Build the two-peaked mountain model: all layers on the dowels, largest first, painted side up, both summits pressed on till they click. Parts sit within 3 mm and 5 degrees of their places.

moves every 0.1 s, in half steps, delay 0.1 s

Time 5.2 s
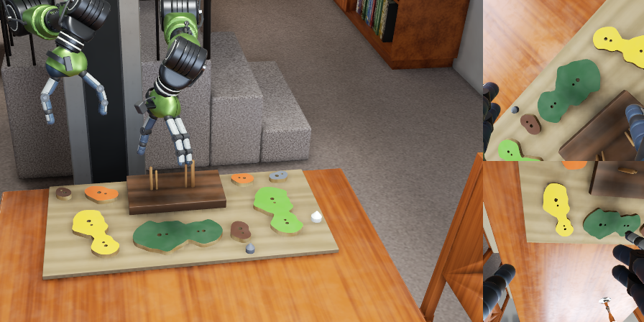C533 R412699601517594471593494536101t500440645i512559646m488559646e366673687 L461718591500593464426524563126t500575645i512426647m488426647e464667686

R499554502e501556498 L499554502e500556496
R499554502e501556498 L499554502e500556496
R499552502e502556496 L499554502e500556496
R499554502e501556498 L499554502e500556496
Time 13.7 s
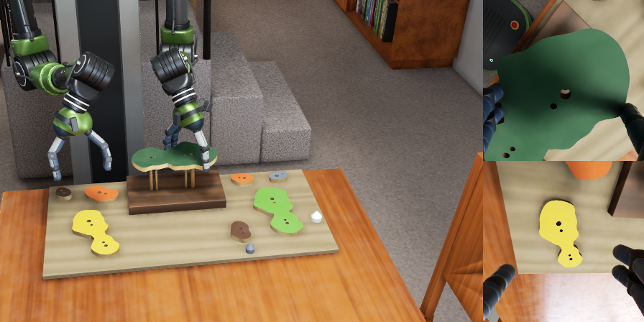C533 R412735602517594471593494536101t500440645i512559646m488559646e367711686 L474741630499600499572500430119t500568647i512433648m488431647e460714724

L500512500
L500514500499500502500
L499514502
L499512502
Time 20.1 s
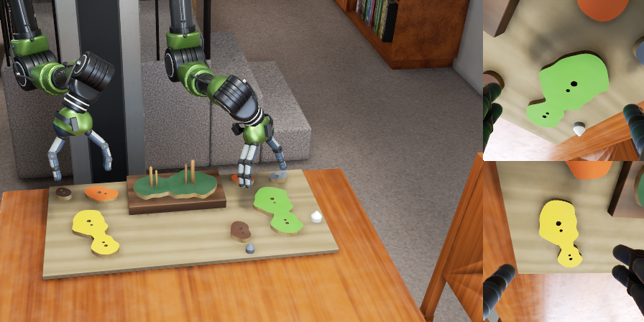C533 R412735601517594471593494536101t500440645i512559646m488559646e367711686 L525753628518594472568509573126t500572646i512428647m488428646e467713709

hold
L502500501
hold
hold
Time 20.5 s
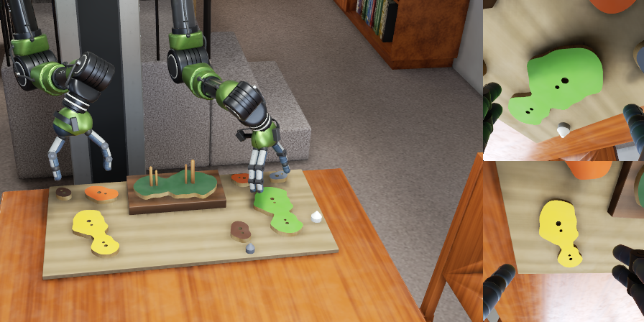C533 R412735602517594471593494536101t500440645i512559646m488559646e367711686 L528755629520594473558511580126t500572646i512428647m488428646e469712706

L501504498504500504500
L502512496510500507500
L505524491521500515500
L507534486529502522500
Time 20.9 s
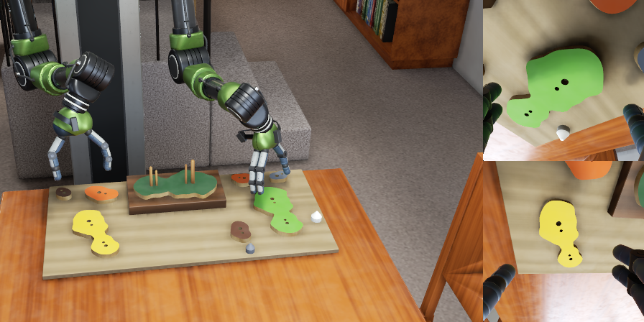C533 R412735602517594471593494536101t500440645i512559646m488559646e367711686 L529756628517596476558510581126t500572646i512428647m488428646e470712705

L510542480535502524500
L509546482535502524500
L506544488528500521500
L504540493518500513500
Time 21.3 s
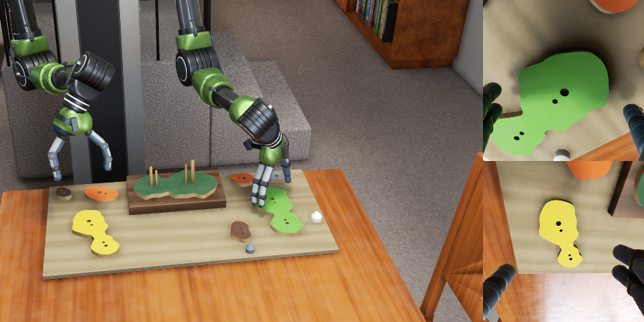C533 R412735601517594471593494536101t500440645i512559646m488559646e367711686 L530763626505600493558503581126t500572646i512428647m488428646e476707693

R496498503 L501532498510500507500
L499524502
L499514502
hold
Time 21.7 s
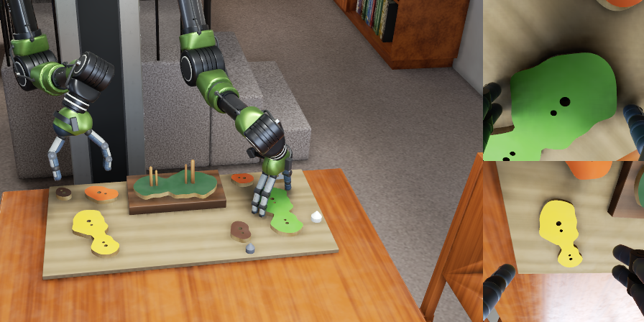C533 R412735602517594471593494536101t500440645i512559646m488559646e367711687 L530769625500600499558501582126t500572646i512428647m488428646e480704687

hold
Lt500496500i500504500m500505500
Lt500488500i500512500m500513500
Lt500488500i500512500m500512500
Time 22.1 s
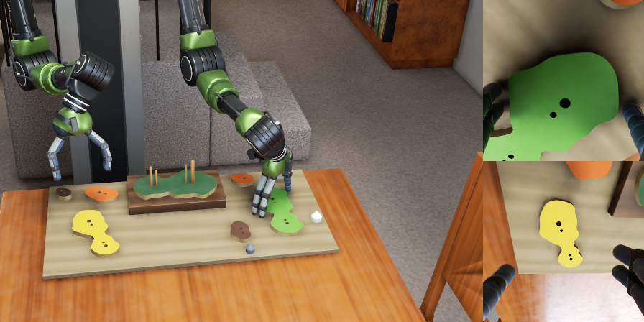C533 R412735602517594471593494536101t500440645i512559646m488559646e367711687 L530769625500600500558500582125t500572646i512429647m488429646e480704687

Lt500489500i500511500m500510500
Lt500496501i500502501m500503501
Lt500489502i500507502m500508502
Lt500482503i500513503m500514503
Lm500515502
Lt500481501i500515501m500517501
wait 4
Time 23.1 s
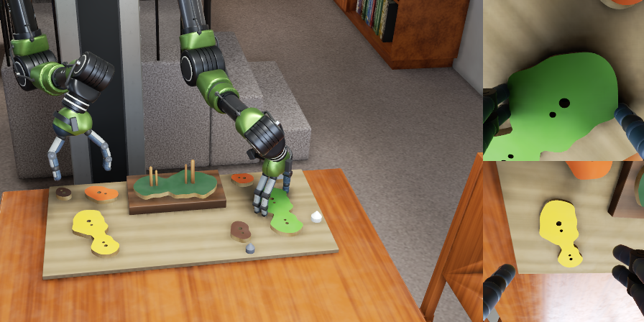C533 R412735601517594471593494536101t500440645i512559646m488559646e367711687 L530769625500600499558501582104t500561645i512440647m488439647e480704687

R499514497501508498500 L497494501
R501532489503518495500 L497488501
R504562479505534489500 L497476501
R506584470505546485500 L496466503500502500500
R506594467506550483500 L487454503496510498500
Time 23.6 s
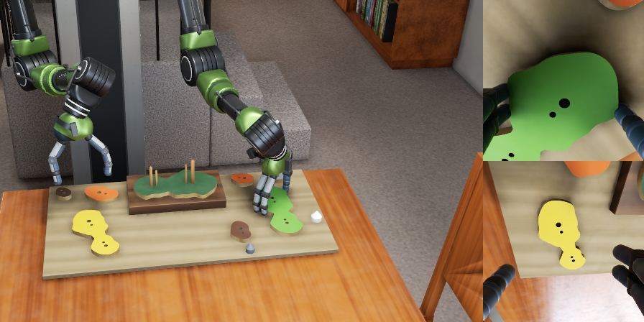C533 R412740600517594471596492528101t500440645i512559646m488559646e367711685 L530768625500600499558501582104t500561645i512440647m488439647e480704687

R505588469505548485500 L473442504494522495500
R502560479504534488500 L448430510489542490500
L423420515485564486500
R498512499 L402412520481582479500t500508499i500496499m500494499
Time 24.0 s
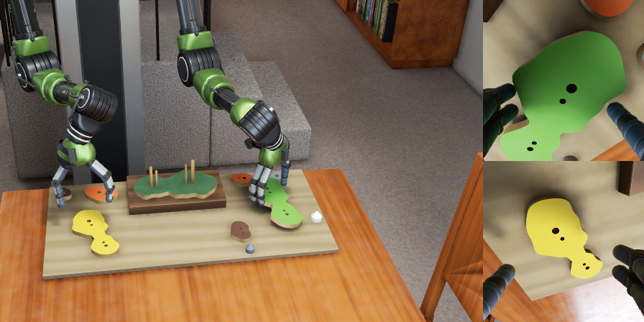C533 R414753595517594470599483503101t500440645i512559646m488559646e370709681 L527760625502600497566501575083t500549647i512448648m488450648e476707691

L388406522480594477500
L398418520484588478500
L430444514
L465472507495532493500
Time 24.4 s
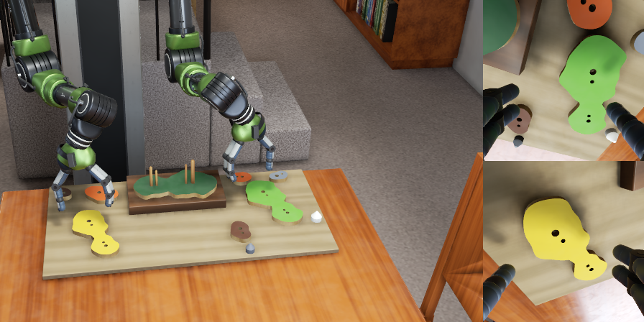C533 R414755595517594470598482500101t500440645i512559646m488559646e370709680 L512747627509598485592498539093t500555646i512445647m488446647e465713709

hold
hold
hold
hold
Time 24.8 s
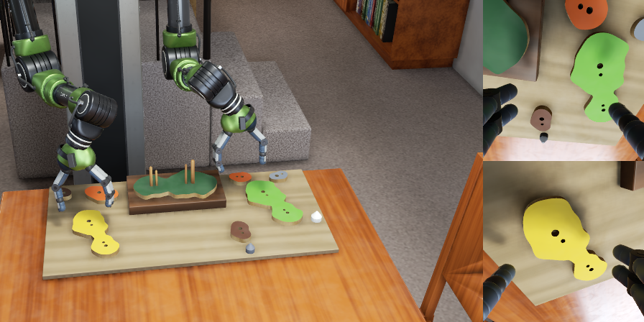C533 R414755594517594470598482500101t500440645i512559646m488559646e370709680 L508744628509598481596496526095t500557646i512444647m488444647e463713714

R500490500500498500500 L509506505496502496500t500507500i500493500m500493500
R504478496499494502500 L525516508493506492500t500513500i500487500m500487500
R511458488498490504500 L549534514489512486500
R516440481497486505500 L569548519488516483500
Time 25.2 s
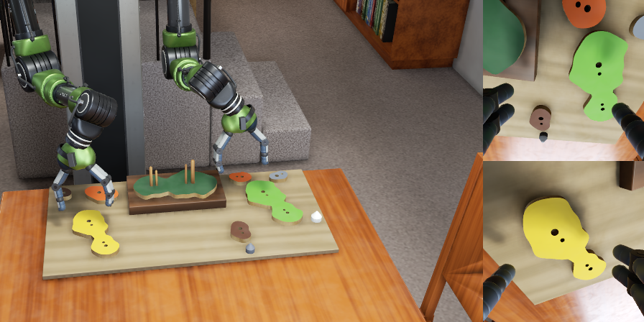C533 R414754594517594470598482501101t500440645i512559646m488559646e370709680 L509744628511597480597494525108t500563646i512438647m488438647e463714715

R521424477496482504500 L576554523491518482500
R523418476496478504500 L571550520492518485500
R521422477496480504500 L549536514496512489500
R516434481496484504500 L527520509
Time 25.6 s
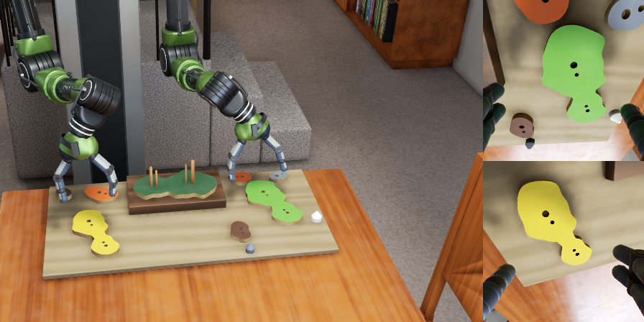C533 R417744591518594470598485510101t500440645i512559646m488559646e373707677 L520752631517595474598487517121t500570646i512431647m488431647e461714721

R510456489498490504500
R504476496
hold
hold
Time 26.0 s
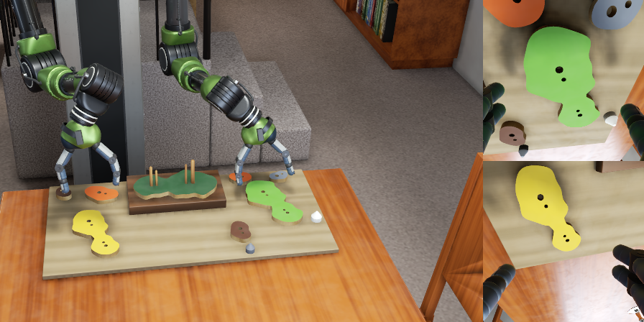C533 R419736588518594470598487517101t500440645i512559646m488559646e376706674 L524755632518595473598485514122t500570646i512431647m488431647e461714723

hold
hold
L501504498504500502500
L502510496510500507500
L505524491521500515500
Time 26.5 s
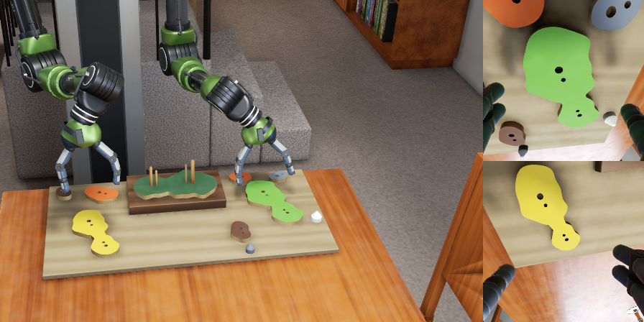C533 R420735588518594470598487518101t500440645i512559646m488559646e376705674 L524755632518595473598485514122t500570646i512431647m488431647e461714722

L507536486532500521500
L509546482536500523500
L508548484535502524500
L505544489527502518500
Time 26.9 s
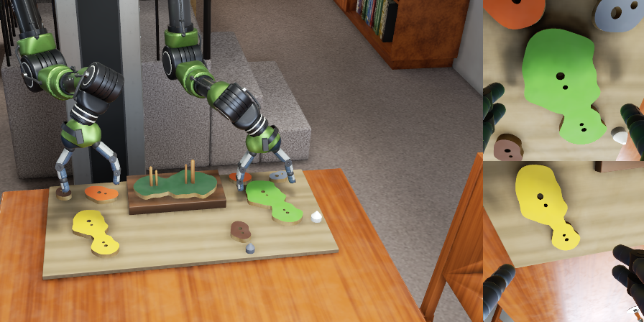C533 R420735588518594470598487518101t500440645i512559646m488559646e376705674 L525760630509599487599492513122t500570646i512431647m488431647e465713713

L503540495518500513500
L501532498
L500524500
L499514502502500501500
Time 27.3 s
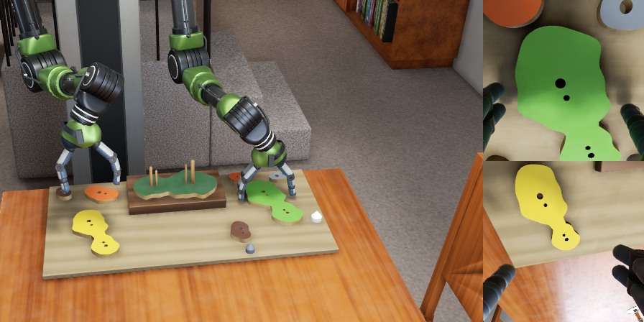C533 R420735588518594470598487518101t500440645i512559646m488559646e376705674 L526767629500600499599500512122t500570646i512431647m488431647e470712705

hold
hold
Lt500496500i500504500m500504500
Lt500489500i500511500m500512500
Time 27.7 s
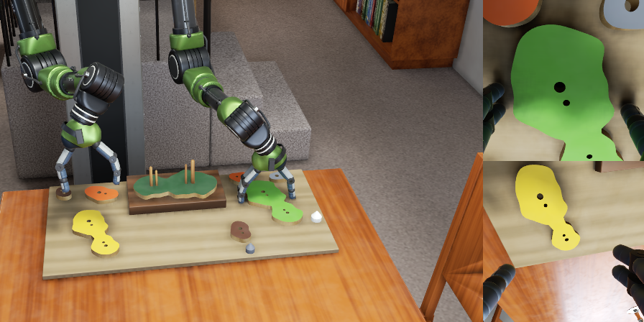C533 R420735588518594470598487518101t500440645i512559646m488559646e376705674 L526769629500600500599500512122t500570646i512431647m488431647e470711705

Lt500489500i500511500m500512500
Lt500489500i500511500m500511500
Lt500499500i500499500m500501500
Lt500493501i500504501m500505501
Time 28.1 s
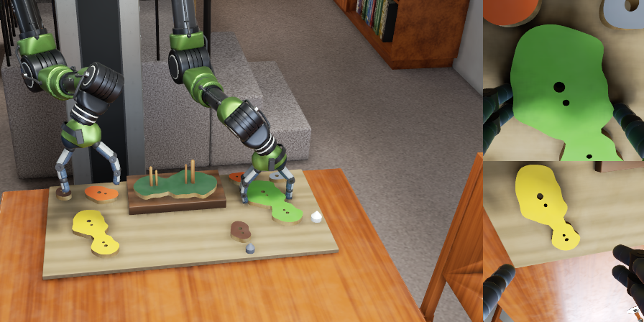C533 R420735588518594470598487518101t500440645i512559646m488559646e376705674 L526769629500600500599500512101t500560646i512442647m488442646e470711705

L497498501t500485502i500509502m500511502
Lt500482502i500513502m500514502
Lt500481501i500515501m500516501
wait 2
R496508504 L499494502m500516501
R492518507501504498500 L499488502
R487538513502510496500 L499476502
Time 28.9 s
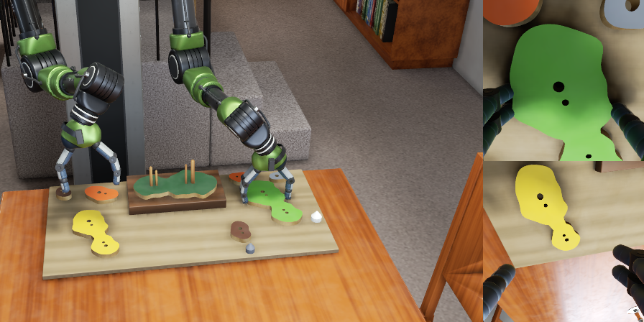C533 R420736588518594470598487518101t500440645i512559646m488559646e376706674 L526769629500600500599500512098t500558646i512443647m488442647e470711704

R479556519503516495500 L497466501498498499500
R474572525503520495500 L495458502495492497500
R472582528503522495500 L489452504488482494500
R476576526503520495500 L481452506479466489500
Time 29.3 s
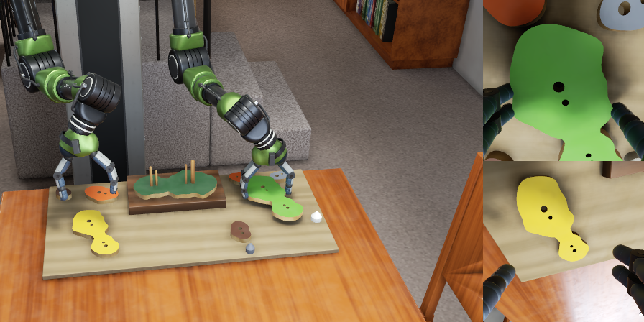C533 R417743590518594470598485511101t500440645i512559646m488559646e373707676 L526765628500600499599500513098t500558646i512443647m488443647e470712705

R479564523503516495500 L474454507469452486500
R486540515502510496500 L470456507460442486500
L467458508454436488500
L467458508450434493500
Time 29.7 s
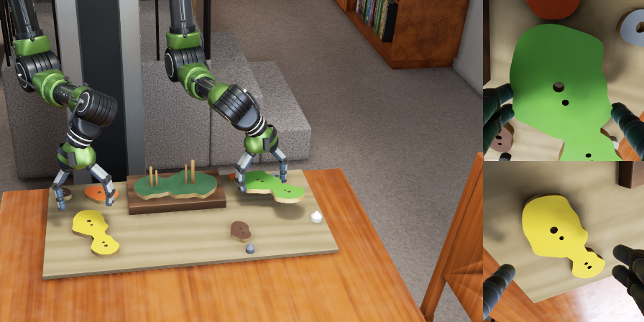C533 R414754594517594469598482501101t500440645i512559646m488559646e370709680 L522757629510598483592497538098t500558646i512443647m488443647e467713710

L466460510448432496500
L466462510449432503500
L464462509450432510500
L462464508453432519500
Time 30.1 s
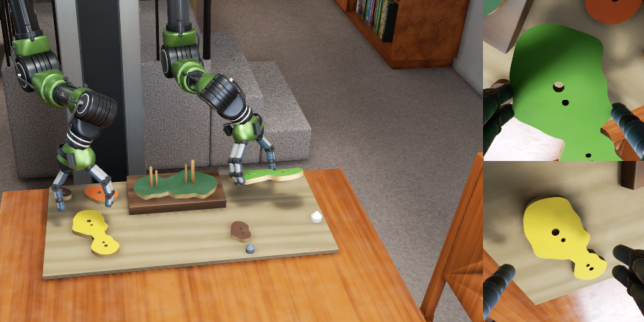C533 R414755594517594469598482500101t500440645i512559646m488559646e370709680 L517751629522590462572511568098t500558646i512443647m488443647e463714718

L462464508455432527500
L463464506457432532500
L463466506459434537500
L462466508460434540500
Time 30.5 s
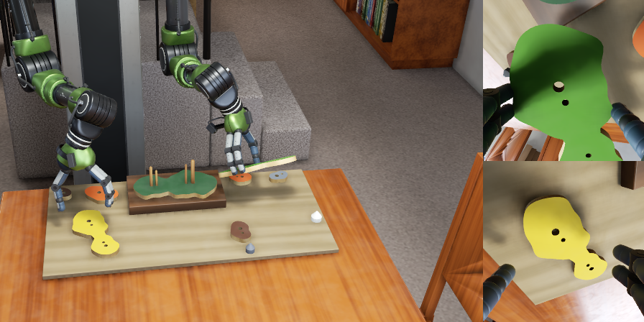C533 R414755594517594469598482500101t500440645i512559646m488559646e370709680 L511746630527582450540538583098t500558646i512443647m488443647e461714722

L462466508459436542500
L462466508460438545500
L462466508460440547500
L463466506461442550500
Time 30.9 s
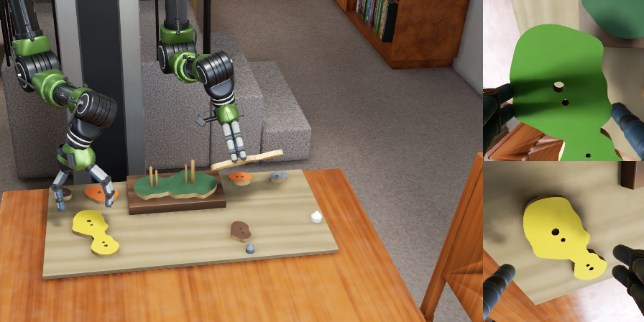C533 R414755594517594469598482500101t500440645i512559646m488559646e370709680 L506741630529576441500561579098t500558646i512443647m488443647e460714725

L461466507464442553500
L461466507467442557500
L462466505472442560500
L463466506478442561500
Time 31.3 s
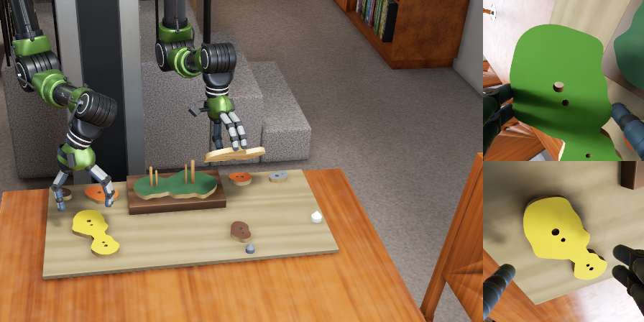C533 R414755594517594469598482500101t500440645i512559646m488559646e370709680 L500736631528571436459569559098t500558646i512443647m488443647e458714729

L462468505482444563500
L462472505488444563500
L462476503493442563500
L464480504497440563500
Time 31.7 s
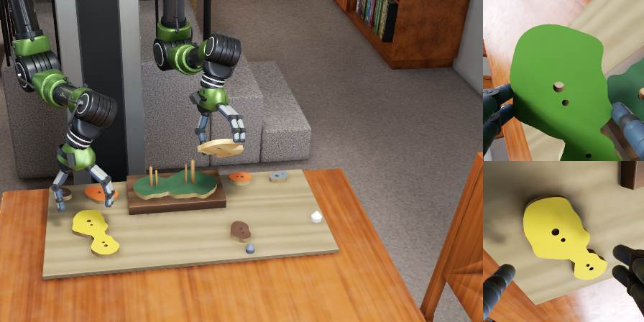C533 R414755594517594469598482500101t500440645i512559646m488559646e370709680 L494731631524573436423554534098t500558646i512443647m488443647e457714731

L464486504500440563500
L462494505501438561500
L462502505503438560500
L462508505504436558500
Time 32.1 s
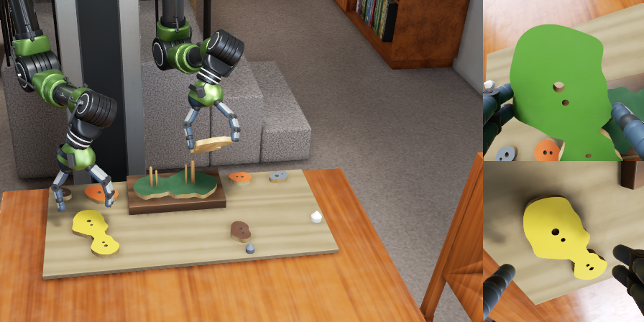C533 R414755594517594469598482500101t500440645i512559646m488559646e370709680 L488730631518580443403525504098t500558646i512443647m488443647e456714731

L462512503505434556500
L462514503507432553500
L462514503510430550500
L462514503517430547500
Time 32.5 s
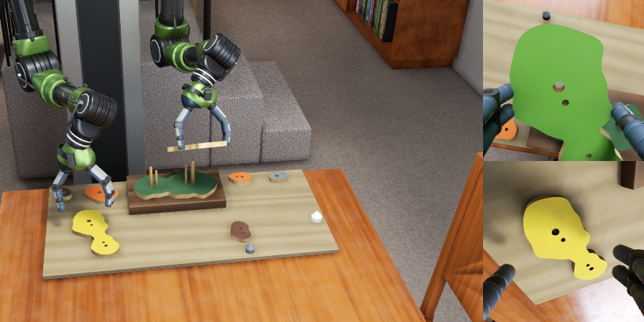C533 R414755594517594469598482500101t500440645i512559646m488559646e370709680 L483732632512586451405496469098t500558646i512443647m488443647e454713736

L463514502523430543500
L465514503529432539500
L466512501536432536500
L467512499538432531500
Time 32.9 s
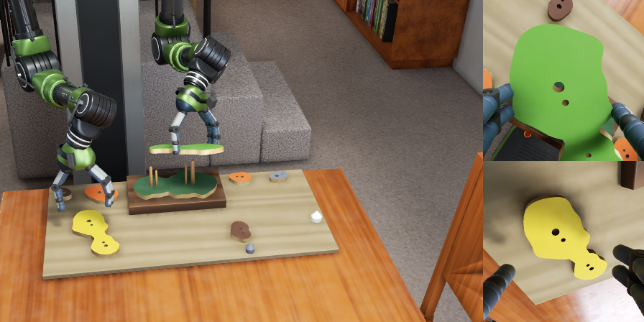C533 R414755594517594469598482500101t500440645i512559646m488559646e370709680 L477735632507594466426482435098t500558646i512443647m488443647e454713738

L467512499541432525500
L470514498539436520500
L473516500536444514500
L479516501527458509500
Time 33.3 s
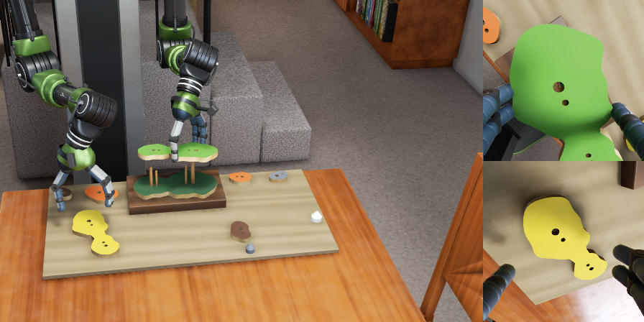C533 R414755594517594469598482500101t500440645i512559646m488559646e370709680 L473737632502599489457491410098t500558646i512443647m488443647e458714733

L486518502518472505500
hold
hold
L499502502502498501500
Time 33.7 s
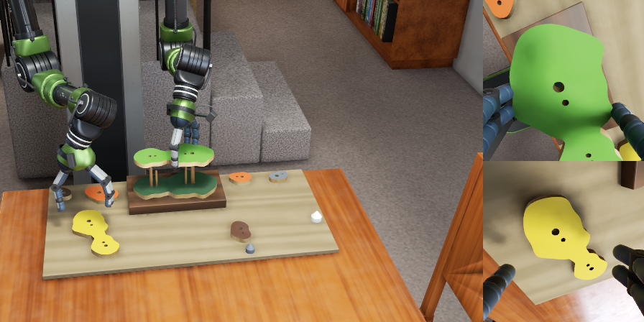C533 R414755594517594469598482500101t500440645i512559646m488559646e370709680 L470740632500600499471499404098t500558646i512443647m488443647e459714729

hold
L499498502
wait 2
L501500503502500501500
L503504504503500504500
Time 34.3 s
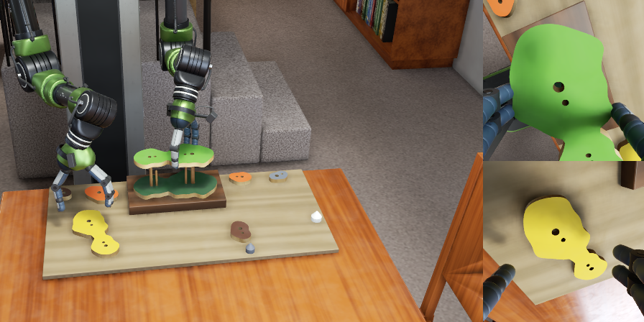C533 R414755594517594469598482500101t500440645i512559646m488559646e370709680 L470740632499600500472500404098t500558646i512443647m488443647e459714729

L504510502
L502512501
L499514502
L499514502
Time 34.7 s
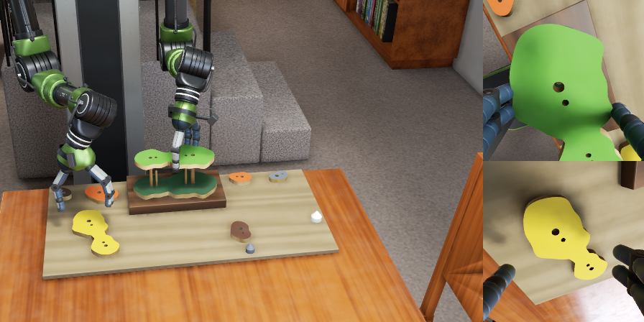C533 R414755594517594469598482500101t500440645i512559646m488559646e370709680 L471742632498600501472500404098t500558646i512443647m488443647e459714728

L498514504
L499512502
L499514502
L497514501
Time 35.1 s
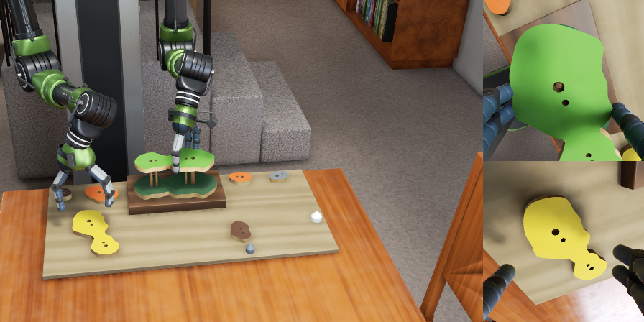C533 R414755594517594469598482500101t500440645i512559646m488559646e370709680 L471744633498600501472501404098t500558646i512443647m488442647e459714729

L499514502
L499514502
L499514502
L499514502
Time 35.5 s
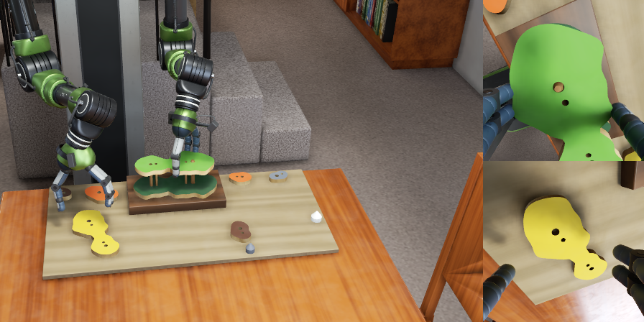C533 R414755594517594469598482500101t500440645i512559646m488559646e370709680 L471746632498600501472500404098t500558646i512443647m488442647e459714730

L497512501
L497512501
L499514502
L499514502
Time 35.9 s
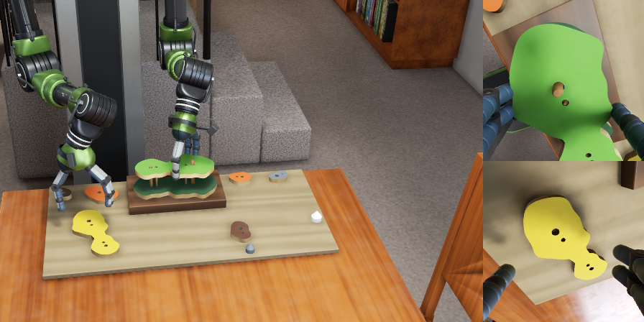C533 R414755594517594469598482500101t500440645i512559646m488559646e370709680 L471749632498600501472500404098t500558646i512443647m488442647e459714730

L499514502
L499512502
L499514502
L499514502
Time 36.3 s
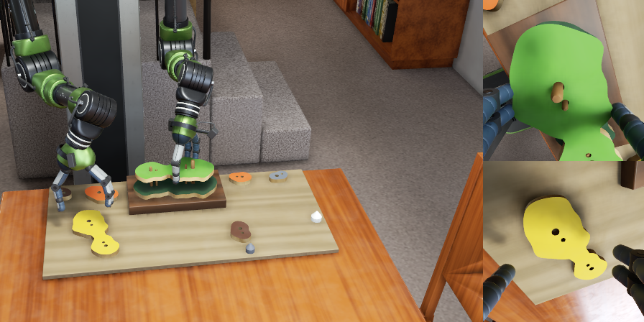C533 R414755594517594469598482500101t500440645i512559646m488559646e370709680 L471751632498600501472500404098t500558646i512443647m488442647e458714731

L499514502
L499514502
L499512502
L499514502
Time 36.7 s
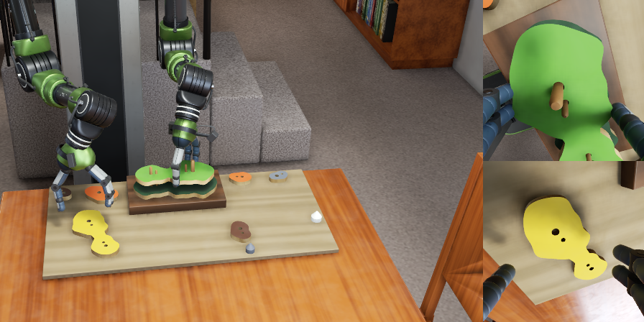C533 R414755594517594469598482500101t500440645i512559646m488559646e370709680 L471754632498600501472500404098t500558646i512443647m488442647e458714732

L499514502
L499514502
L499514502
L499514502
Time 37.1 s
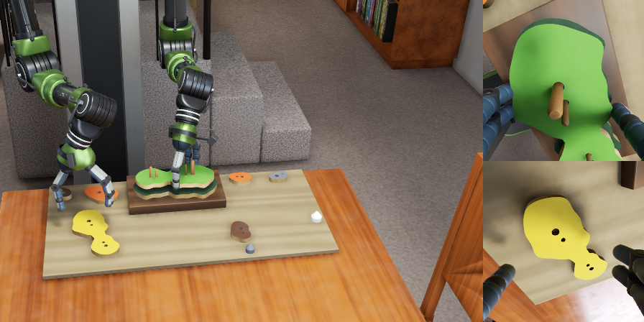C533 R414755594517594469598482500101t500440645i512559646m488559646e370709680 L471756632498600501472500404098t500558646i512443647m488442647e458714732

L497514501
L497512501
L499508502
L499504502
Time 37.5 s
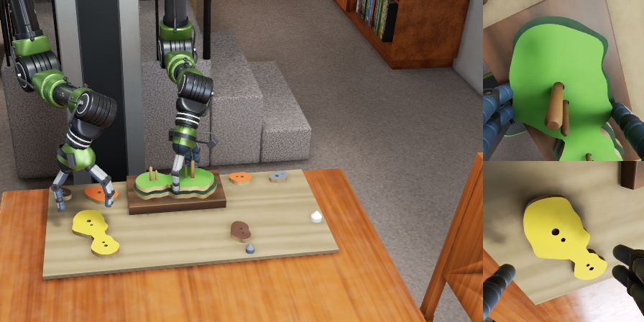C533 R414755594517594469598482500101t500440645i512559646m488559646e370709680 L471759632497600501472500404098t500558646i512443647m488442647e458714732

hold
hold
hold
R500506500505500503500 L499500502t500491501i500507501m500508501
R502512496512500506500 Lt500499500i500500501m500500501
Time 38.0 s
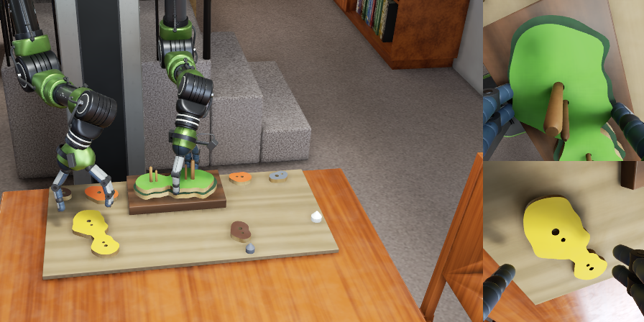C533 R414755594517594469598482500101t500440645i512559646m488559646e370709680 L471759632498600501472500404098t500558646i512443647m488442647e458714732

R505524489525500513500 Lt500501500i500498500m500498500
R510534485535500520500 L499496502t500503500i500498500m500498500
R511542483540500523500 L499492502t500504500i500497500m500497500
R510544485538502522500 L499488502t500506500i500494500m500495500
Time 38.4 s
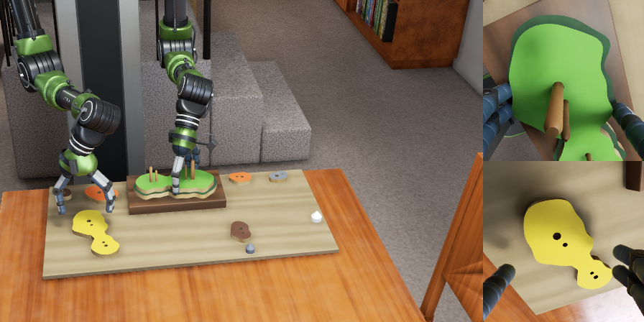C533 R414758593512597479599488499101t500440645i512559646m488559646e374706674 L471760633498600501472500404103t500560646i512440648m488440647e458714733

R505542489530502515500 L499478502t500505500m500495500
R503538495521500511500 L501466503498502499500t500496500i500502499m500503500
R501532498512500506500 L508448506493510496500t500489499i500510499m500511499
R500526500t500504500i500495500m500495500 L518432513486522493500
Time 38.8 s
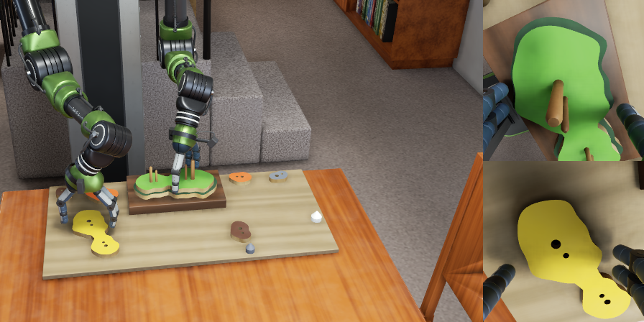C533 R416765591502600496600498497101t500440645i512559646m488559646e382698662 L471758632498600501471500404113t500565646i512435647m488435647e458714732

Rt500512500i500488500m500488500 L533420523475540487500t500489500i500511500m500511500
R499508502t500505501i500496501m500496501 L545418530468554484500t500489500i500512500m500512500
Rt500502500i500497500m500497500 L550430530465558480500t500494500i500511500m500505500
Rt500504500i500495500m500495500 L545450527469552482500t500495500i500504500m500505500
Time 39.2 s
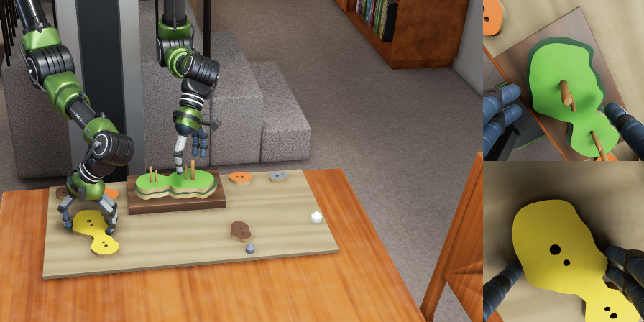C533 R416769591500600500600500497086t500448646i512551647m488551647e384696659 L475746635502599490455492411083t500550646i512450647m488450647e456713736

Rt500507500i500496500m500496500 L529470517478536486500
Rt500504500i500495500m500495500 L515484510488520492500t500492500i500504500m500507500
Rt500501500i500498500m500498500 Lt500497500i500502500m500502500
Rt500508500i500493500m500493500 Lt500491499i500508499m500507499
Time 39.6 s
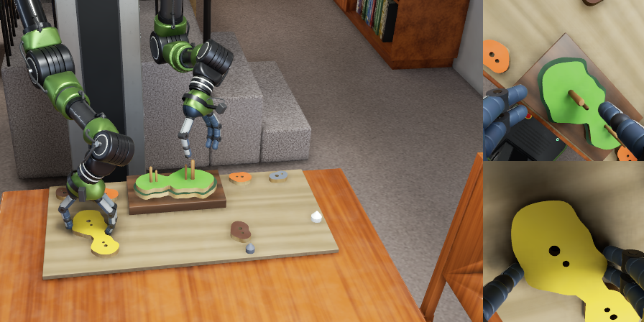C533 R416769591500600500600500497081t500450646i512549647m488549647e384696659 L481739638506597475435485425072t500544645i512455647m488456647e453713739

Rt500516499i500488500m500488500 Lt500503500i500499500m500499500
Rt500519498i500485499m500485499 Li500499500
hold
Rt500519498i500483499m500483499
